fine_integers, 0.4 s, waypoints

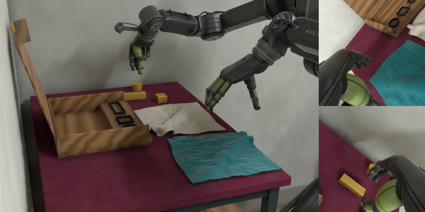R 537 -402 127, -1 0 -100, 10 -100 0, 39, tips 15 20 124, 24 73 126, 6 74 125, -10 40 66, -21 39 59. L 404 111 172, 0 0 -100, -96 29 0, 96, tips 15 12 123, 21 -106 124, 4 -106 125, -13 -107 122, -28 -104 102. Base. Camera 832 965 546, -25 -89 -37, -96 26 1
53682,-40152,12660,-31352,-1544,132,3877,1521,1983,12442,2384,7316,12568,593,7404,12539,-999,4012,6612,-2112,3880,5936,40430,11117,17189,18702,-25229,43,9600,1508,1198,12309,2111,-10565,12424,396,-10618,12530,-1255,-10691,12154,-2815,-10436,10223,0,0,0

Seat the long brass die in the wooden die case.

54515,-43272,5483,-31388,-100,45,3897,1521,1996,12443,2380,7310,12570,594,7397,12543,-1066,4007,6615,-2079,3881,5915,40349,11132,17302,18700,-25228,51,9600,1505,1196,12310,2112,-10564,12424,396,-10617,12530,-1257,-10691,12154,-2817,-10435,10223,-12,-16,1
